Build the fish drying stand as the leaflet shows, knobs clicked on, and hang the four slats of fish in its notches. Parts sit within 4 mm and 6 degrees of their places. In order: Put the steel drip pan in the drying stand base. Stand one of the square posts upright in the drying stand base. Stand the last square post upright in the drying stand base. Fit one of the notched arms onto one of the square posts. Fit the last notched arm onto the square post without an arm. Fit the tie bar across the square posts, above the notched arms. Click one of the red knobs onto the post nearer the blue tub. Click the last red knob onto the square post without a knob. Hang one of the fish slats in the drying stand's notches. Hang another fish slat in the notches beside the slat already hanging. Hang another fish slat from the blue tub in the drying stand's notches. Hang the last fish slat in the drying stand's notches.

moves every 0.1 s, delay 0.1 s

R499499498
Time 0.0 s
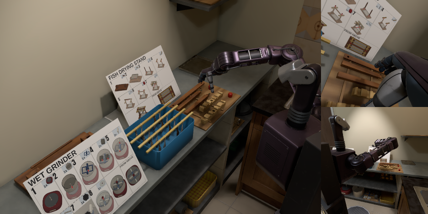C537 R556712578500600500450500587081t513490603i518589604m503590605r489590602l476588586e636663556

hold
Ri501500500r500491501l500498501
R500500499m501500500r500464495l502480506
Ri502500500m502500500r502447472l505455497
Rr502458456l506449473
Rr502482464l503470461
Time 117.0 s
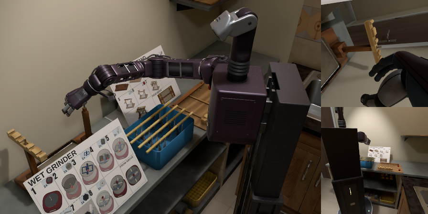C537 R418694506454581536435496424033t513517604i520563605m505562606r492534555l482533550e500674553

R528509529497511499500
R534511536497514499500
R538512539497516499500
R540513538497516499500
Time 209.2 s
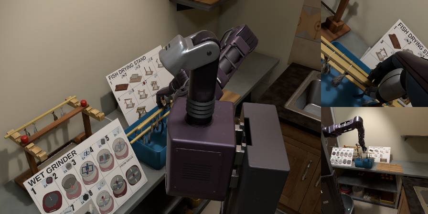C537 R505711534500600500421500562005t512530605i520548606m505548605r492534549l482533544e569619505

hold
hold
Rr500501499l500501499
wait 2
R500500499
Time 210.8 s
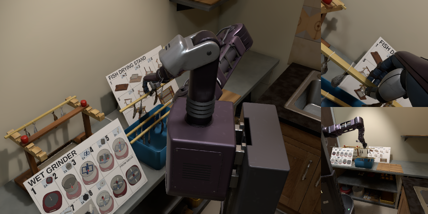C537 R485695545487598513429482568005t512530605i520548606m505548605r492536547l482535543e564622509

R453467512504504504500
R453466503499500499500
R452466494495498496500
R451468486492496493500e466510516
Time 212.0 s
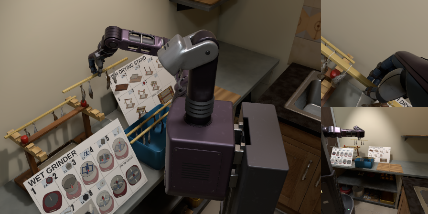C537 R437669533499600498424501564005t512530605i520548606m505548605r492536547l482535543e521644523

R468496483e469495498
R457493477
R451491474500499501500
R450491472
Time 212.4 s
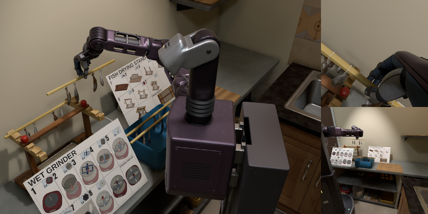C537 R422667525499600497423501563005t512530605i520548606m505548605r492536547l482535543e505641521

R449494471499499501500
R450495472
R453506472500499501500
R457518474
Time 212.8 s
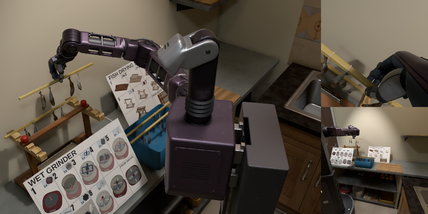C537 R403666516499600495422502563005t512530605i520548606m505548605r492536547l482535543e490639515

R470536479501500500500
R483548485502500500500
R494556490503500500500
R499556492503500500500
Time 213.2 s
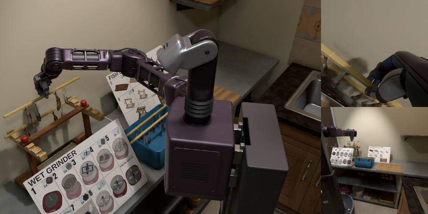C537 R392684508499600498422501562005t512530605i520548606m505548605r492536547l482535543e478646507

R501547494e497491499
R501535496501500499500
R502518500
R502508499
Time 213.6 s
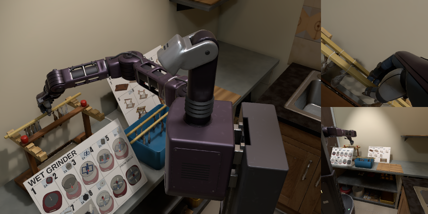C537 R392699506500600500422500562005t512530605i520548606m505548605r492536547l482535543e477645506

hold
hold
hold
Rt500512496
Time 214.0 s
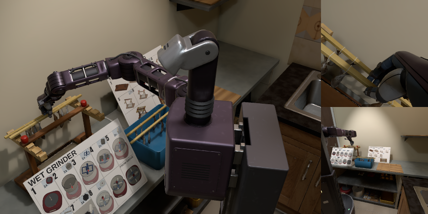C537 R392700507500600500422501562005t512530605i520548606m505548605r492536547l482535543e477646506

hold
R502498499
hold
hold
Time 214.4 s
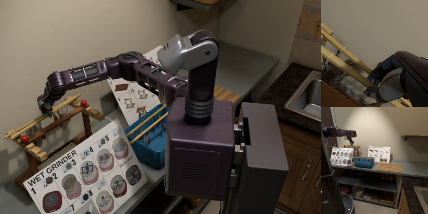C537 R392700507500600500422501562005t511530604i520547606m505548605r492536547l482535543e477646506

R501498498
hold
hold
R502501499500503500500
R502503499500505500500
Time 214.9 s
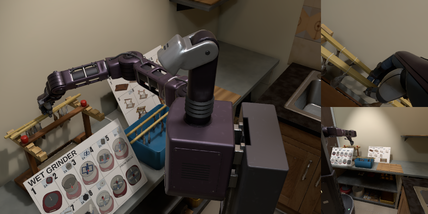C537 R392700506500600500423501563005t511530604i520547606m505548605r492536547l482535543e477646506

R502507498500504500500
R501511498
R501513499
R501511499t502512496
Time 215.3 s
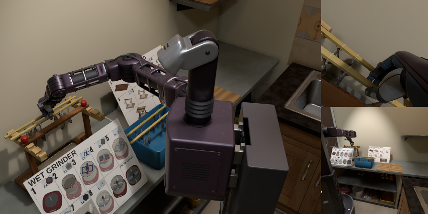C537 R393703506500600499425501566005t511530604i520547606m505548605r492536547l482535543e476647506

R501506499
hold
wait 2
Rt501506498i499496499m500497499
Rt499500500i500499500m500499500
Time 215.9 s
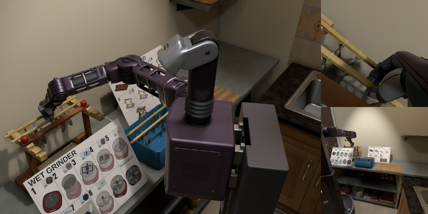C537 R393706506500600499425501566005t511530605i520548606m505548605r492536547l482535543e476649505

Rt500498500i500502500m500502500
Rt500496500i500504500m500504500
Rt501496500i500507500m500506500r500500501l500500501
Ri500505500m500504500r500499504l501498502
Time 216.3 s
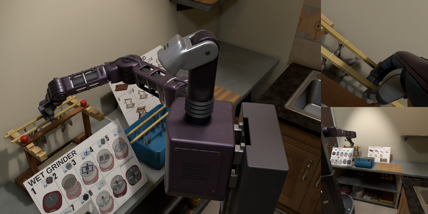C537 R393706506500600499425501566012t511526605i520550606m505551606r492536547l482535543e476649505

Rt501499500r500499503l500498504
Rr500499505l500499503
R502493498t501500500
R503481498r500499504l500500501
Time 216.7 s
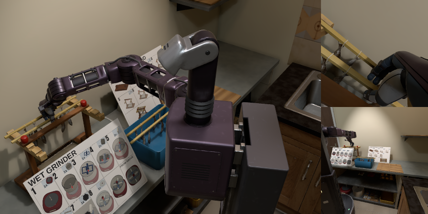C537 R393706506501600499425501566017t512525605i520554606m505554606r492534552l482533547e476648505

R514474500r500500502l500500501
R532474502l500500501
R548479505l501500503e542487527
R555483507499499500500
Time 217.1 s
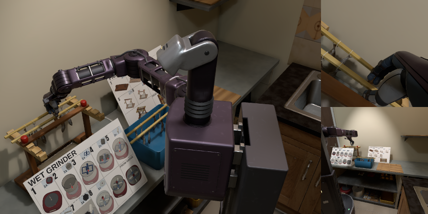C537 R403695507500600500425500566017t512524605i520554606m505554606r492534555l482533548e486644513

R557489509
R556494511
R555498513
R554503516
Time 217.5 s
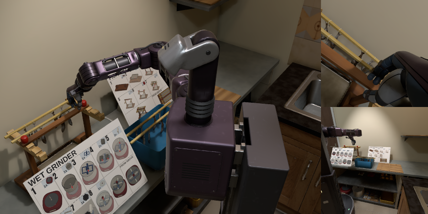C537 R425692512500600499424500565017t512524605i520554606m505554606r492534555l482533550e507642521

R553506519500501499500
R553508521501501499500
R551509520
R551511520
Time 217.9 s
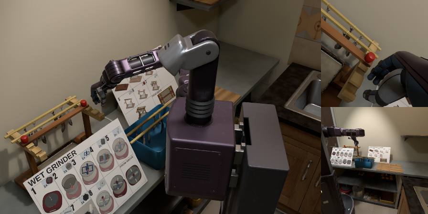C537 R444695520500600500425500566017t512524605i520554606m505554606r492534555l482533550e524642523

R551514519e553499492
R551517519501500499500
R549520519
R546523518500499500500
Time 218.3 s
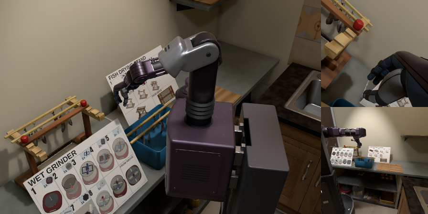C537 R467702529501600501425500566017t512524605i520554606m505554606r492534555l482533550e550641519

R546527517500498500500e538499484
R544529516500498500500e532502485
R542532516500498500500
R541534515500498500500
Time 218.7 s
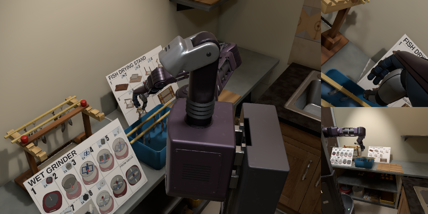C537 R485714536500600500423500564017t512524605i520554606m505554606r492534555l482533550e563640513

R535532512500498500500
R527526509500498500500
R517517505
R507507502
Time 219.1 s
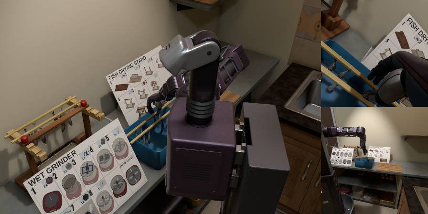C537 R497725541500600500421500562017t512524605i520554606m505554606r492534555l482533550e567641510

hold
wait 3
R499500499
R497501500
hold
